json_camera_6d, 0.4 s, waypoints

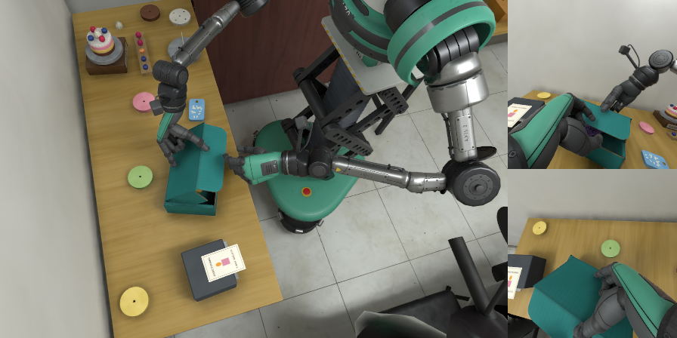R -172 -35 942, 55 70 45, -82 35 45, 69, tips 15 -10 123, 15 104 124, 6 44 74, -10 40 66, -22 40 59. L -51 -41 917, -63 -29 72, 76 -43 50, 16, tips 15 -25 124, 15 -69 126, 7 -43 74, -10 -40 66, -21 -39 59. Base. Camera 1792, 6 -41 -91
{"right": {"position": [-0.172, -0.035, 0.942], "rotation": [-0.156, 0.619, -0.769, -0.823, 0.349, 0.448], "gripper": 0.069, "thumb": [0.015, -0.010, 0.123], "index": [0.015, 0.104, 0.124], "middle": [0.006, 0.044, 0.074], "ring": [-0.010, 0.040, 0.066], "little": [-0.022, 0.040, 0.059]}, "left": {"position": [-0.051, -0.041, 0.917], "rotation": [-0.165, -0.859, -0.485, 0.758, -0.425, 0.495], "gripper": 0.016, "thumb": [0.015, -0.025, 0.124], "index": [0.015, -0.069, 0.126], "middle": [0.007, -0.043, 0.074], "ring": [-0.010, -0.040, 0.066], "little": [-0.021, -0.039, 0.059]}, "base": [0.000, 0.000, 0.000]}

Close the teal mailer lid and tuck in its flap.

{"right": {"position": [-0.173, -0.035, 0.943], "rotation": [-0.158, 0.621, -0.768, -0.821, 0.350, 0.452], "gripper": 0.067, "thumb": [0.014, -0.007, 0.123], "index": [0.015, 0.106, 0.123], "middle": [0.006, 0.044, 0.073], "ring": [-0.010, 0.041, 0.065], "little": [-0.022, 0.040, 0.060]}, "left": {"position": [-0.066, -0.037, 0.927], "rotation": [-0.166, -0.857, -0.487, 0.757, -0.427, 0.494], "gripper": 0.015, "thumb": [0.015, -0.025, 0.124], "index": [0.015, -0.068, 0.125], "middle": [0.007, -0.043, 0.074], "ring": [-0.010, -0.040, 0.065], "little": [-0.021, -0.039, 0.059]}, "base": [0.000, 0.000, 0.000]}
